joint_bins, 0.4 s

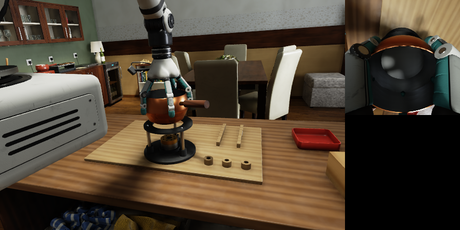R joints -9 36 105 0 39 36, 581 83 180, 0 0 -100, 89 -46 0, 139, tips 0 -79 148, 75 -24 147, 46 62 147, -44 63 147, -74 -24 150. Torso joints 856. Base. Camera -24 -320 393, 80 50 -32, 51 -86 -7

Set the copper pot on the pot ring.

129 129 129 128 126 127 200 129 127 129 127 130 128 128 128 128 129 128 128 126 127 128 128 128 128 128
